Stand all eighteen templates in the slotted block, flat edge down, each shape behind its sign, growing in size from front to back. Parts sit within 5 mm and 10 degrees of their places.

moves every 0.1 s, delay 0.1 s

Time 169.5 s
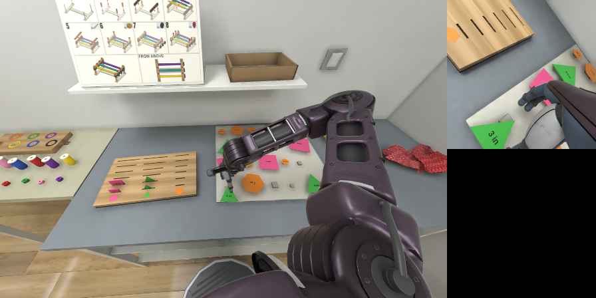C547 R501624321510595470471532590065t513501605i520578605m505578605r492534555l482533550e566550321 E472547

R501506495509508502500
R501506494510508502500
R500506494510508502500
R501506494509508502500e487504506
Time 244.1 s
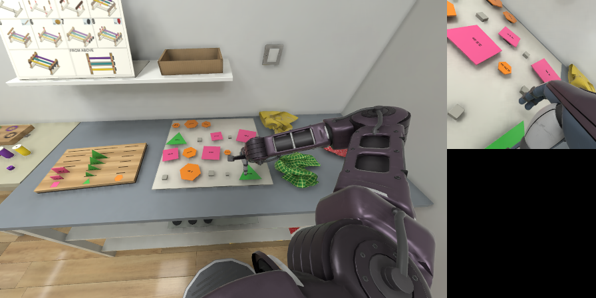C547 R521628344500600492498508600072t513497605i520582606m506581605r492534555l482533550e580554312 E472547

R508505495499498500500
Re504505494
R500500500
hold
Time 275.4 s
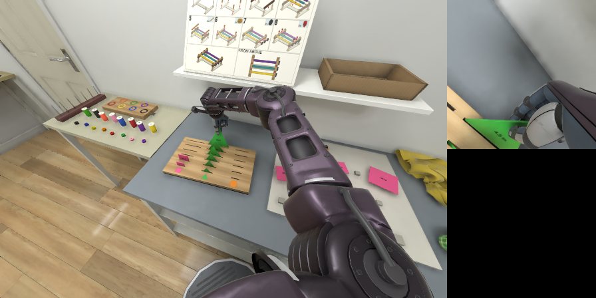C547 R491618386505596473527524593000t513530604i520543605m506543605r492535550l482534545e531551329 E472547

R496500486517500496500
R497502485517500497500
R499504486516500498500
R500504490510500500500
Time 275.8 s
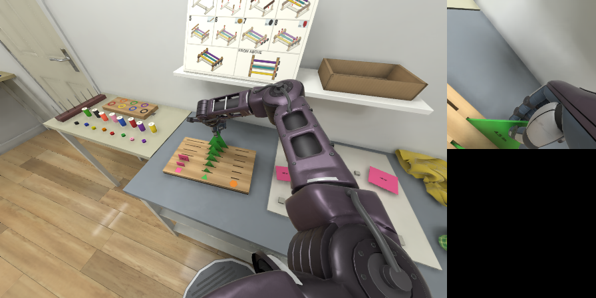C547 R490618382510599496527501596000t513530604i520543605m506543605r492535550l482534545e534548329 E472547

R501504495505501502500
hold
R500501499
hold
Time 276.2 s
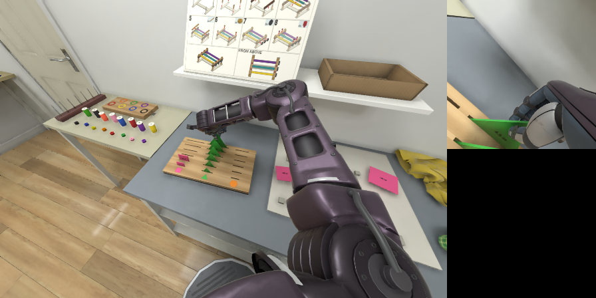C547 R490620380509599506528492596000t513530604i520543605m506543605r492535550l482534545e536548329 E472547

Rm499497498r500500501
hold
hold
Rt501503500m500499500
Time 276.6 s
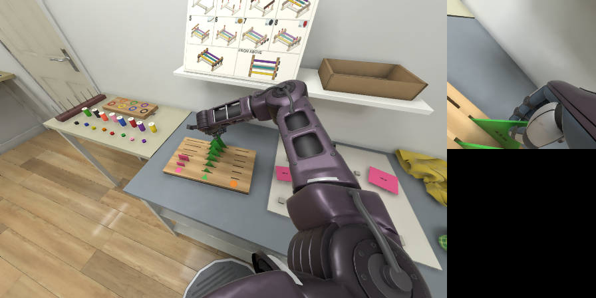C547 R490620380509599506528492596000t513530604i520543605m505543605r492535551l482534546e536548329 E472547

Rt500501500i500499500m501500500
Rt500499500i500502500m500502500
Rt500497500i500504500m500504500
Rt500495500i500505500m500505500
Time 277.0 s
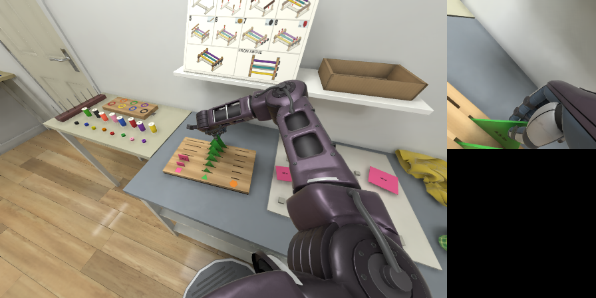C547 R490620380509599506528492596001t513529605i520543605m505544605r492535551l482534546e536548329 E472547

Rt500497500i500507500m500506500
Rt500499500m500505500r500500502l500499502
Rt500501500r500499503l500499503
R500499499l500499503
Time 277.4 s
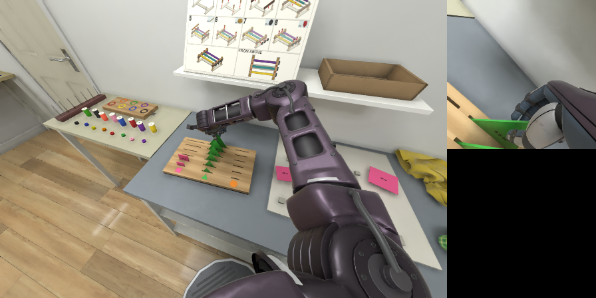C547 R490620380509599506528492596011t513526605i520550605m505550605r492535551l482534546e536548329 E472547

Rr500499502
R500498499r500500502l501500501
R500496499l501500501
R500494499
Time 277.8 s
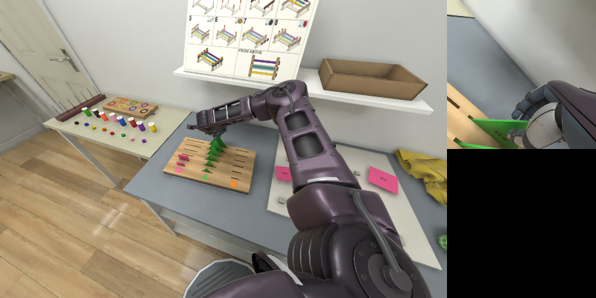C547 R490620380509599506528492596012t513527605i520551605m505551605r492534554l482533549e536548329 E472547

R499492499l500500501
R499491498t500494500i500506501m500506501
R499491498
R500489499t500495500i500505500m500505500
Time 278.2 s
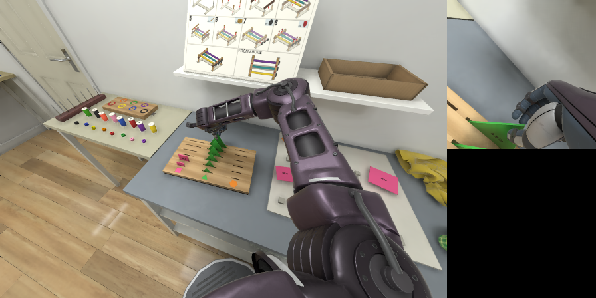C547 R490618380509599506528492596014t513526605i520552605m505552605r492534555l482533550e536547329 E472547

R500486499
R500482499
R499480499
R499481499
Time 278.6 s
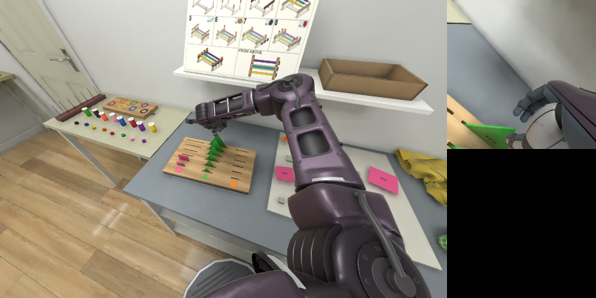C547 R490613380509599506528492596023t513521605i520557605m505557605r492534555l482533550e537544329 E472547

R499489499
hold
hold
hold
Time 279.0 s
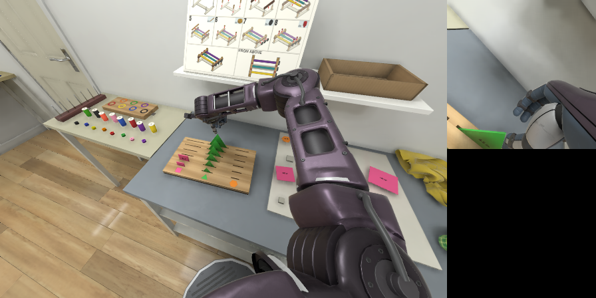C547 R490608380508599506528492596023t513521605i520557605m505557605r492534555l482533550e538542328 E472547

R500499498 B499499498
B493492486
B483482468
B473474452
B469470445
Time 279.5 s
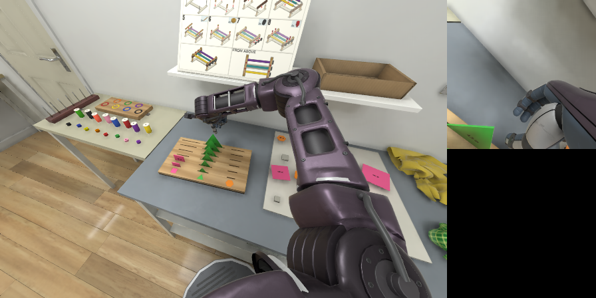C547 R491608380509599505528492596023t513521605i520557605m505557605r492534555l482533550e541542328 E472547

B470471446
B478477458
B488488478
B494493487
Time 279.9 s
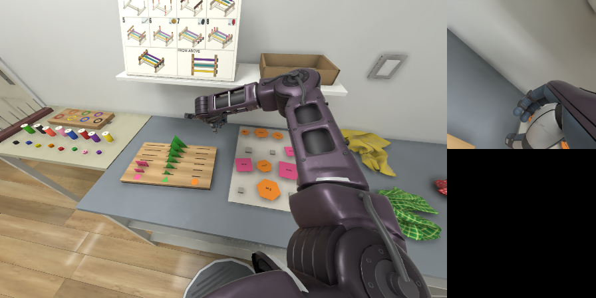C547 R489608380508600506528492596023t513521605i520557605m505557605r492534555l482533550e536542329 E472547

B491487478
B484474460
B477465447
B475463443
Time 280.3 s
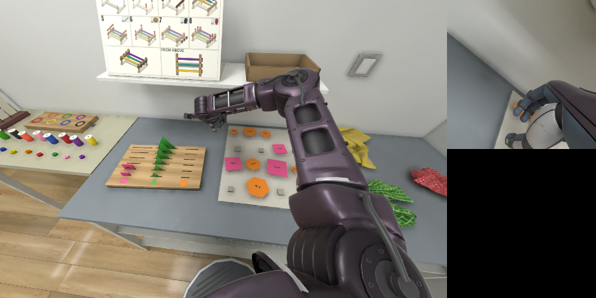C547 R491608380510599506528492596023t513521605i520557605m505557605r492534555l482533550e542542328 E472547

B479469452
B487479469
hold
hold
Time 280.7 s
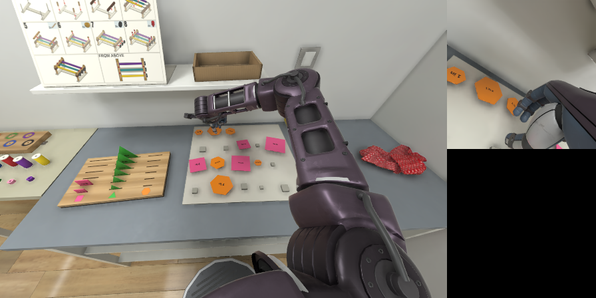C547 R489608380508600506528492596023t513521605i520557605m505557605r492534555l482533550e536542329 E472547

hold
hold
hold
hold
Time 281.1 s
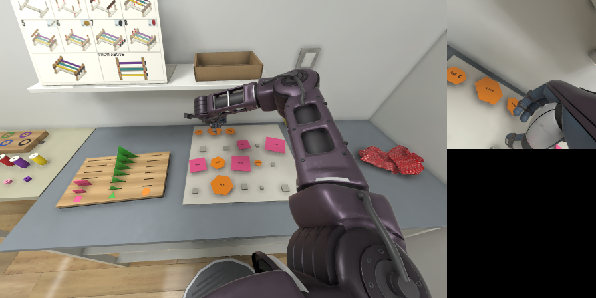C547 R490608380509599506528492596023t513521605i520557605m505557605r492534555l482533550e539542328 E472547

hold
hold
R505502495499499500500
R513505492498497501500
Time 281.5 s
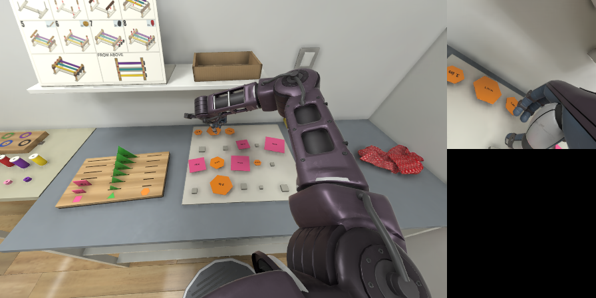C547 R490608380509599506528492596023t513521605i520557605m505557605r492534555l482533550e538542328 E472547

R524509486496496502500
R531513482494494503500
R538516478493493504500
R542518476492491504500
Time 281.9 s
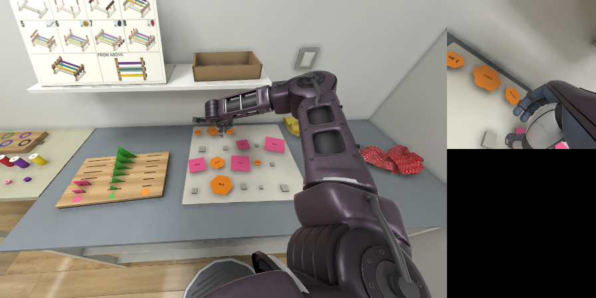C547 R498611375506600501523498597023t513521605i520557605m505557605r492534555l482533550e549543327 E472547

R543518475491491503500
R542518476491491503500e549516477
R542519475491492503500e548517473
R543520476492492502500e545520471
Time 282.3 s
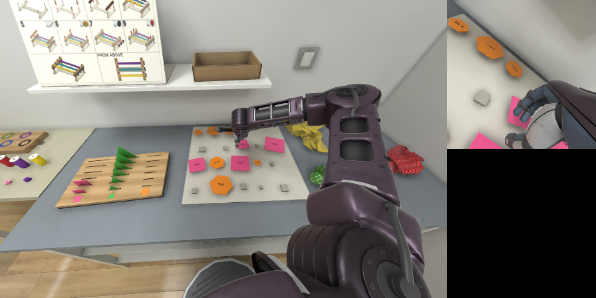C547 R515619366502599490510510599023t513521605i520557605m505557605r492534555l482533550e569547320 E472547

R539519477492492502500e537517472
R534517481493493501500
R524514486495495501500
R516510491497496500500
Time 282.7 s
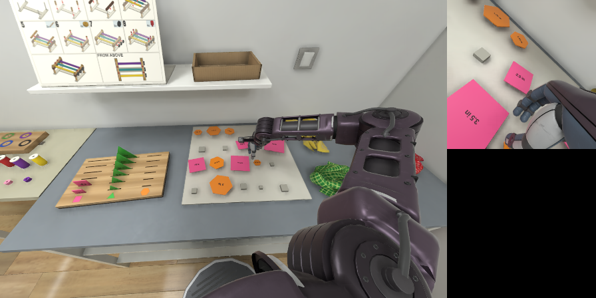C547 R530627357501598479499521598023t513521605i520557605m505557605r492534555l482533550e584554309 E472547

R507505495498498500500
hold
hold
hold
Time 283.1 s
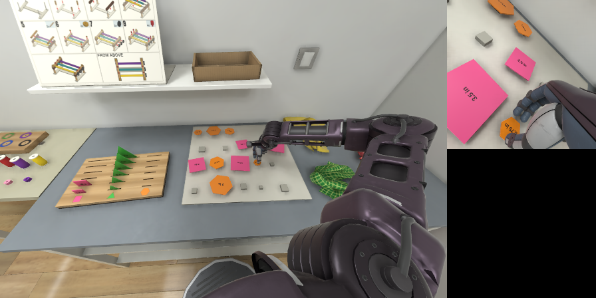C547 R535629355501597476496524597023t513521605i520557605m505557605r492534555l482533550e587555306 E472547

hold
hold
R499500500
hold
hold
R499500499
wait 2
R501504500
R503508500500501500500
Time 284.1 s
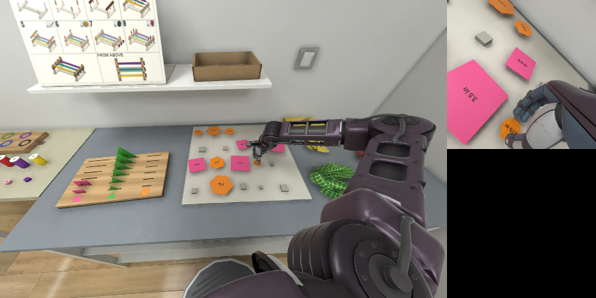C547 R535630355501597476496524597023t513521605i520557605m505557605r492534555l482533550e587555306 E472547

R502510500
R500508499
R499505499
R499503499
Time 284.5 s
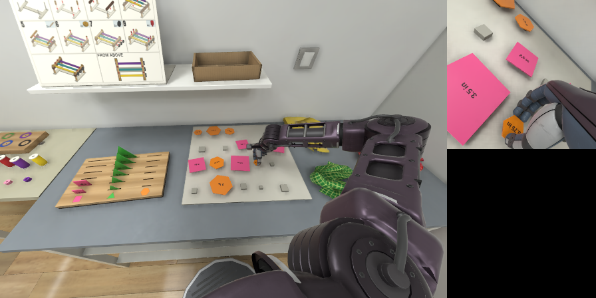C547 R536633355501597476497524597023t513521605i520557605m505557605r492534555l482533550e586556306 E472547

hold
R500501500
R500500500
hold
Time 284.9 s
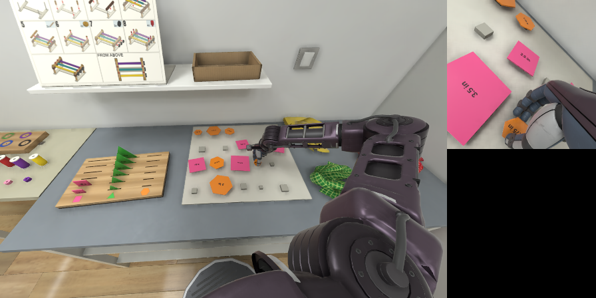C547 R536634355501597476497524597024t513521605i520557605m505557605r492534555l482533550e586556307 E472547

hold
R499498498505500500500t500501500i500496500m500495500
R499498497509501500500
R500498495513501500500i500496500m500495500
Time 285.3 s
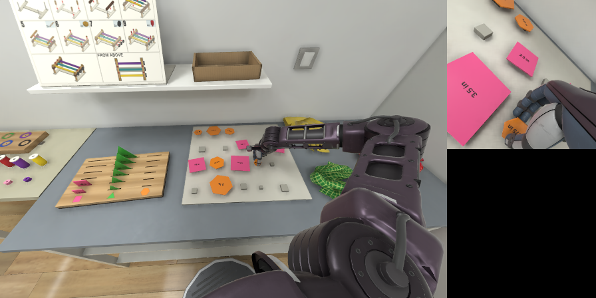C547 R536634355501598480497520598022t513521605i520555605m505555605r492534555l482533550e586556306 E472547

R500498494514500500500t500501500i500496500m500495500
R499497495511500500500i500496500m500495500
R499497497506500500500i500496500m500495500
Ri500495500m500500499
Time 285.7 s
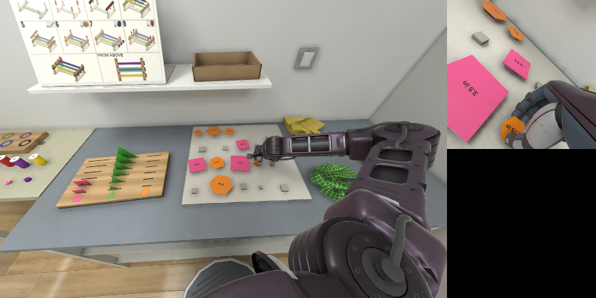C547 R536633354500600496498504600016t513522605i520551605m505550606r492534555l482533550e589557303 E472547

R499499499i500495500m500500499
R499498498i500495500
hold
R499498498t500506499i499497499m500498500
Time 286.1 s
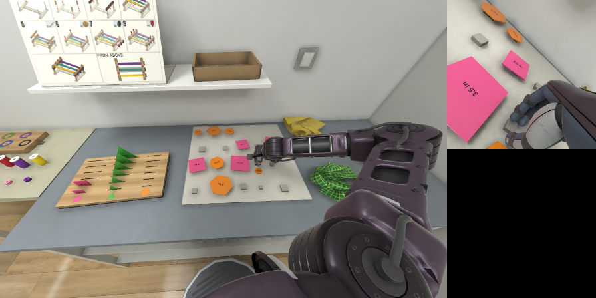C547 R536633353500600497498503600014t513522605i521548606m505550605r492534555l482533550e590557302 E472547

R499497497t500511497i498495497m500496498r500500498l500500498
R499495490t501513497i498494497m500494498l501500498
R500492484t501511497i499496498r500500497
R500486486t499499502i501500502m500498502r500500501l500500501
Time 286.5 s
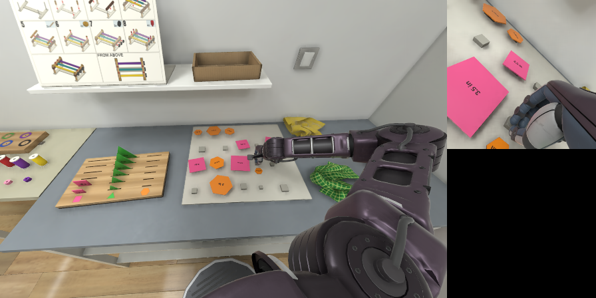C547 R536631351500600497498503600000t513532602i519542603m505546603r492534554l482533548e590557302 E472547

R500481492t499498502i501500502m500499502r500500502
R499485498t499499502m500498502
Rt500503501m500497500l500500501
R499499500t500504501
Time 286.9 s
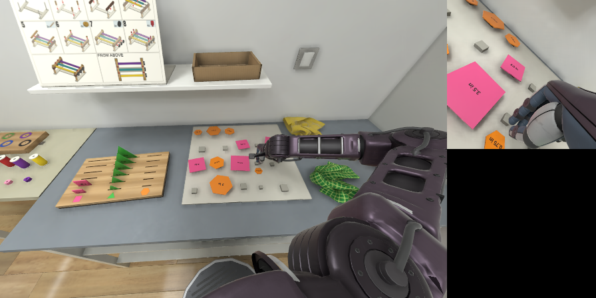C547 R536626349500600497498503600000t512532604i520542606m505543606r492534555l482533550e593557298 E472547

Rt500504500i500499500
Rt501506498i499497499m500497499
Rt501507497m500496498r500500498l500500499
Rt500505498m500497499l501500498
Rt500504499i499498499r500500498
Rt500504499m499498499r500500498l500501498
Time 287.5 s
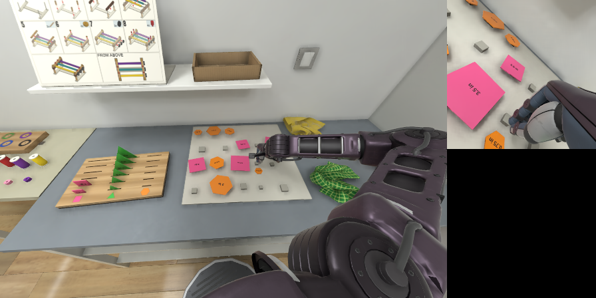C547 R536626349500600497498503600000t513535604i520542605m506542605r492534554l482533549e593557298 E472547

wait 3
Rr500501499l500500499
hold
Rt500503499i500501500
Rt500493501i502512503m499493493
Rt500477502i499529503m499489478r500499501l501500501
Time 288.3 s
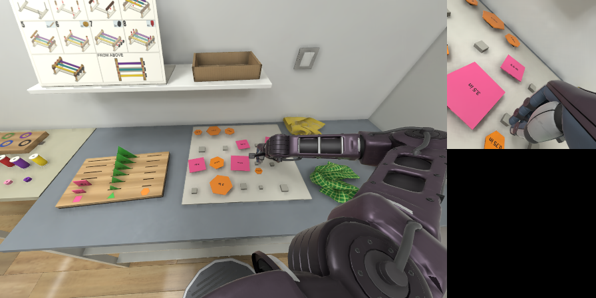C547 R536626348500600497498503600000t512535605i520543605m505541605r492535551l482534546e593557298 E472547

Rt499467501i497537500m500492465r500499502
Rt500465498i493533496m501500468r500499503l500500501
Rt500474497l500500501
Rt501484497i496514496l500500501
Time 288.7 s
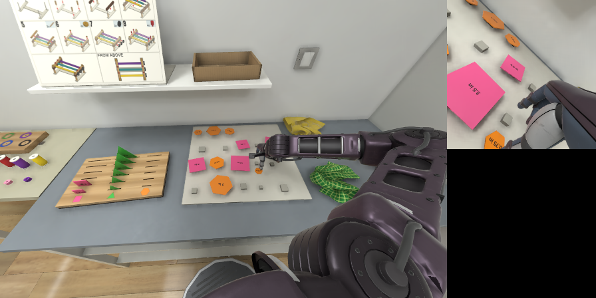C547 R536626348500600497498503600042t512501606i516579607m505533568r492534554l482534547e593557298 E472547

Rm500502497r500500502l500500501
Ri498506498m500502497l500500501
Ri499503499l500500501 B502504495
Rl500499502 B506516481
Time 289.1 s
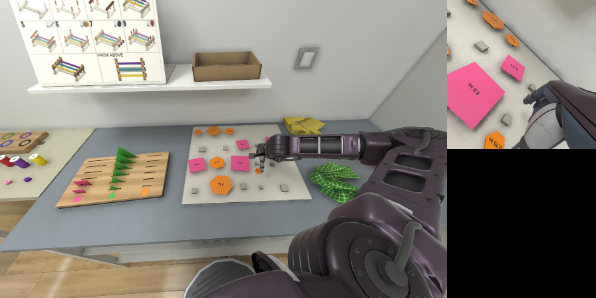C547 R536626348500600497498503600060t513490603i513588604m505536563r492534556l482533549e593557298 E472547

B512529464
B516538453
B516536455
B511526468
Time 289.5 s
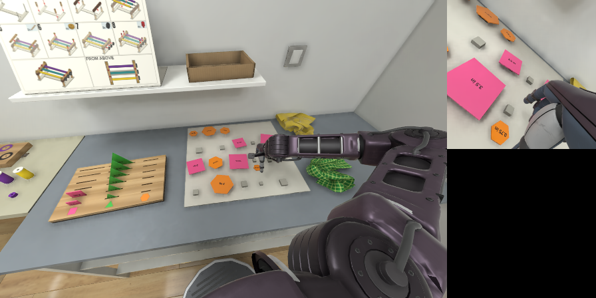C547 R535625348501600497498503600061t513489603i513589604m505537562r492534556l482533550e594557300 E472547

B505513483
B503513484
B506524471
B510537456
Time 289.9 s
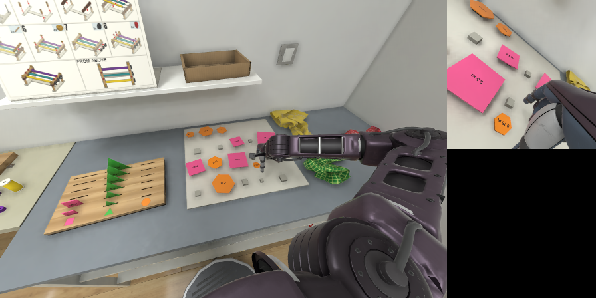C547 R535626348500600496498504600061t513489603i513589604m505537562r492534556l482532550e592557298 E472547

B511540453
B508533463
B504518480
B502512486
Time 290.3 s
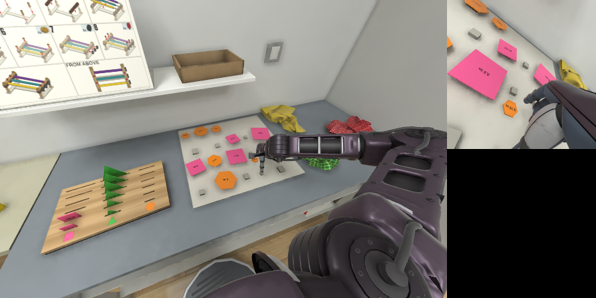C547 R537625349501600497498503600061t513489603i513589604m505537562r492534556l482532550e596557300 E472547

B502520475
B504535459
B505541452
B504537458
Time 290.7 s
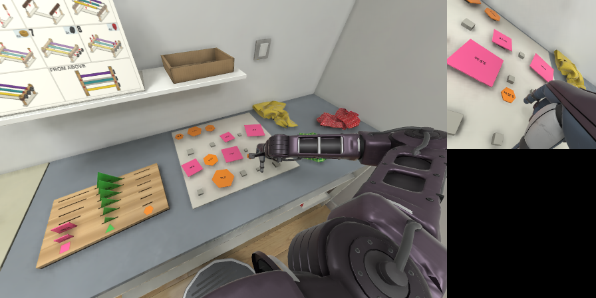C547 R535626348500600496498504600061t513489603i513589604m505537562r492534556l482532550e592557300 E472547

B502522475
hold
hold
hold
